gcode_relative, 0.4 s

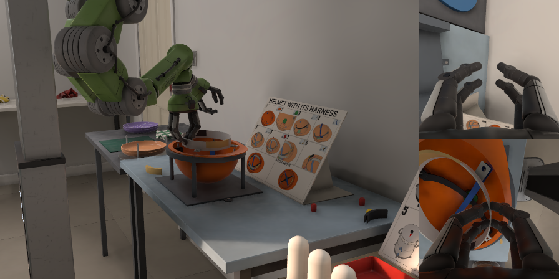R 320 -8 986, 4 -1 -100, -100 0 -4, 0, tips 19 -5 146, 18 7 146, -18 7 145, -18 -5 146. L 587 327 1034, 74 19 -64, 65 5 76, 26, tips 18 21 147, 18 -21 146, -18 -21 146, -18 21 147. Base. Camera -187 -1293 1293, 41 89 -22, 91 -42 -2

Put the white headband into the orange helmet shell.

T1 G91 G1 X-0.5 Y0.6 Z-15.0
T2 G91 G1 X0.0 Y0.0 Z0.0 A0.0 B0.0 C0.0 S26.1
